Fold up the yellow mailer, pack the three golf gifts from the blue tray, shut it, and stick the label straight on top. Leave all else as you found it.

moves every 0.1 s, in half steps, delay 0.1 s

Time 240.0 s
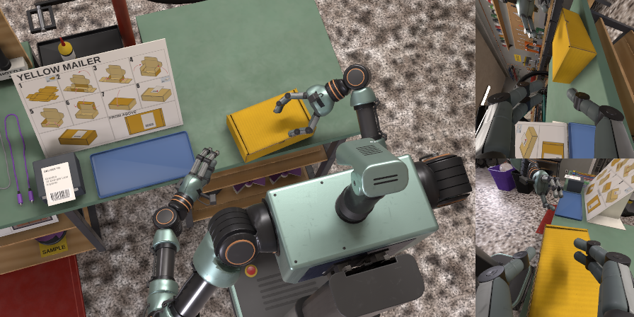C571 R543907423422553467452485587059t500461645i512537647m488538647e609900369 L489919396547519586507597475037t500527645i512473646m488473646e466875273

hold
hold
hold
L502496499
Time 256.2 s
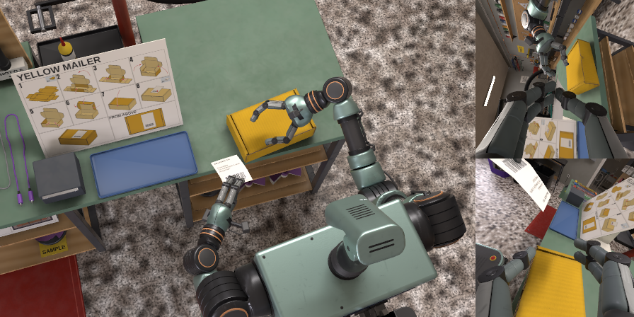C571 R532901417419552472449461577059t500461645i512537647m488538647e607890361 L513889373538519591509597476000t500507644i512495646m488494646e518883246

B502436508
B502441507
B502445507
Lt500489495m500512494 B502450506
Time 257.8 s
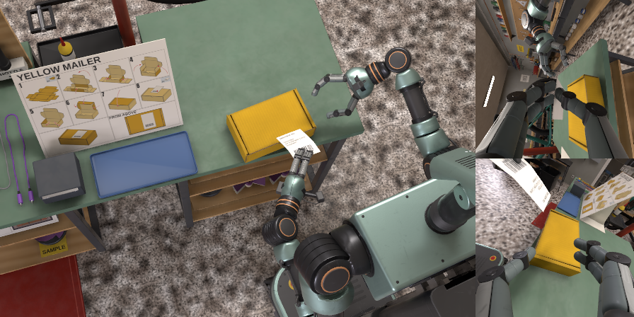C571 R570901435421552469445461574059t500461645i512537647m488538647e648890383 L553889390534519592511597476000t500507644i512495646m488495646e564883263

R484504520497500499500t500507500i500492500m500492500 L488524533503500497500
R464510539495502498500t500512500i500488500m500488500 L473548570503500492500
R451512549492502497500t500512500i500488500m500488500 L461556594504500490500
R451514549492500497500t500512500i500488500m500488500 L460550597504500490500t500487494i500513494m500514493
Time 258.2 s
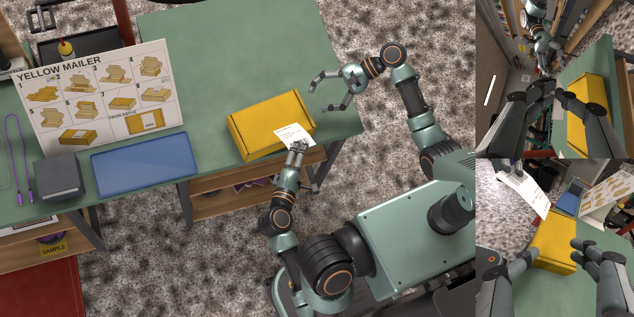C571 R564903441421552467446465576040t500471646i512528647m488528647e642886389 L549897403535515593515596478000t500507645i512495646m488495646e560890276

R452510542494500496500t500512500i500488500m500488500 L462542596505500491500t500485492i500514493m500516492
R457504531494500496500t500502500i500498500m500498500 L468532589505500491500t500483491i500516492m500517491
R474500515t500509497i500493498m500493498 L480516556
R493498503t500503500i500498500m500497500 L494504518499500498500
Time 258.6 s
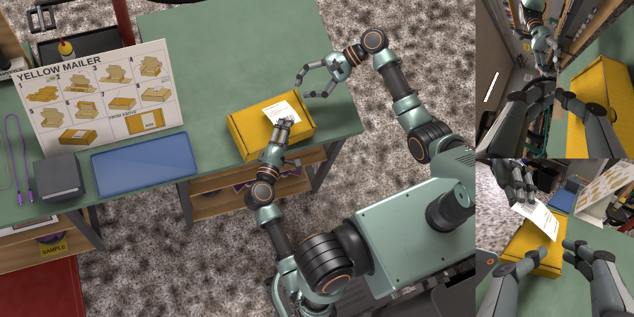C571 R556905449422552464444470577022t500480645i512519646m488520646e635879397 L542904421536510593521596482000t500507644i512496646m488495646e554895293

Rt500509497i500492498m500492498 Lt500485492i500514493m500515492
Rt500500501i500499501m500499501 Lt500489495i500510495m500512494
Rt500503499i500497499m500497499
Rt500509497i500493498m500493498
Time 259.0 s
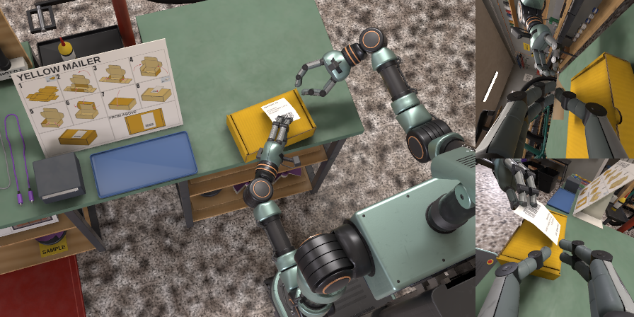C571 R556905448422552465444469577012t500485644i512515646m488515646e635879397 L542904420536511593521596481000t500507645i512495646m488495646e554895294

R499500503t500500501i500499500m500499500 Li500511495
Rt500503499i500496499m500496499 L499500498
Rt500494503i500504502m500503502
hold
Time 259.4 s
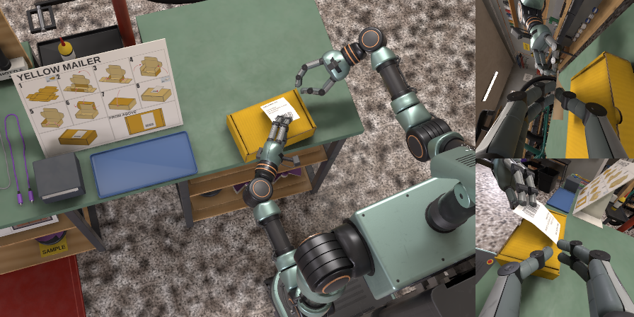C571 R556905449422552465444469577005t500489644i512511645m488511645e635879397 L542904421536511593521596481000t500507645i512495646m488495646e554895294

hold
hold
R494502496m500501500 L501510502
R488506492 L502520504
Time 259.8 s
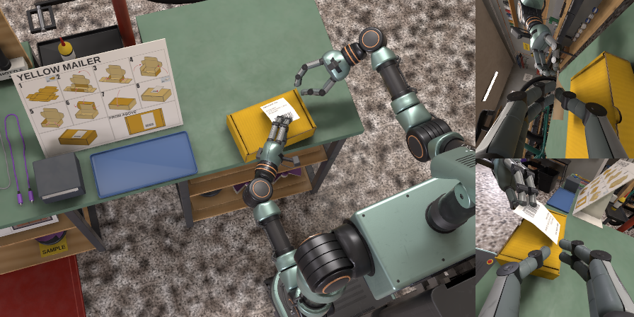C571 R555906449422552465444469577012t500485646i512514647m488514647e635879397 L542905421536511593521596481000t500507645i512495646m488495646e554895294

R483506490 L502524506
R483506490 L502524504
R483506490 L502522499497500497500
R485506489 L503518497492500497500
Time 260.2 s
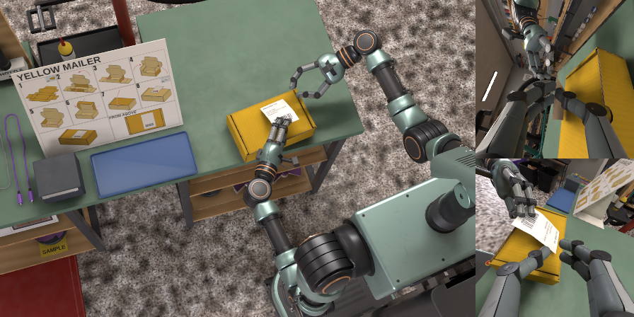C571 R551907447422552465444469577013t500485646i512514647m488514647e632879396 L542911422536511593522596480000t500507645i512495646m488495646e554896295

R485506489 L502518495490500496500
R485506491 L502520495487502495500
R491504493 L500518496484502494500
L501514497482502492500
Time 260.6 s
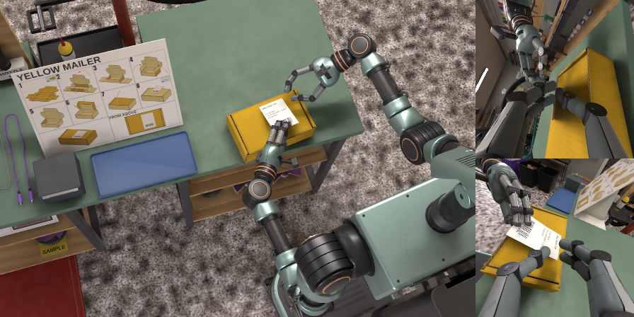C571 R548909446422552465444469577013t500485646i512514647m488514647e630878395 L543915421537518591525592471000t500507645i512495646m488495646e553896296

L501512497479502491500
L501512497479504491500
L501508497487502495500
hold
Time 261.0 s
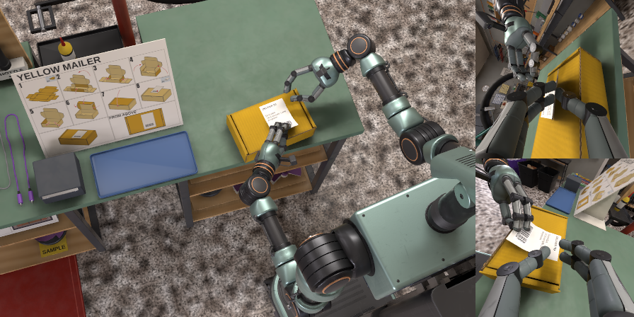C571 R548909446422552465444469577013t500485646i512514647m488514647e630878395 L543918421540528587529586459000t500507645i512495646m488495646e552896297

hold
hold
hold
hold
R501496497 L504496498
